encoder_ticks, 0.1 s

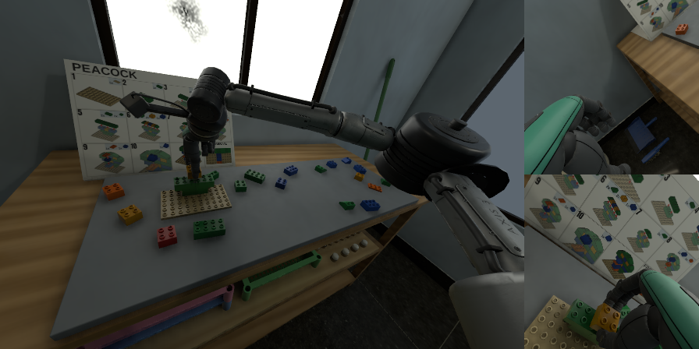R joints 133 38 -99 98 73 -74 64, 654 -100 94, 0 -1 -100, 100 -2 0, 26, tips 15 25 124, 23 66 125, 6 66 125, -10 42 56, -22 42 51. L joints 144 104 -73 121 100 -98 14, 401 419 217, -1 0 -100, -100 9 1, 53, tips 15 -13 125, 21 -81 125, 4 -81 126, -12 -82 122, -27 -84 109. Torso joints 70. Base. Head -28 12. Camera 259 -44 342, 71 -47 -52, -44 -88 18
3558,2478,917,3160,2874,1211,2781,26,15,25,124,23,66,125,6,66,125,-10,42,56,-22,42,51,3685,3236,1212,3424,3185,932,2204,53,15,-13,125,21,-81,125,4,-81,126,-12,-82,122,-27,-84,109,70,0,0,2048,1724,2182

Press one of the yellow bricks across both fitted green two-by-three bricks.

3548,2483,914,3167,2862,1218,2799,11,17,49,116,22,52,121,6,55,120,-10,42,56,-21,41,51,3685,3236,1212,3424,3185,932,2204,53,15,-13,125,21,-82,126,4,-81,126,-12,-82,122,-27,-84,109,70,0,0,2048,1724,2182
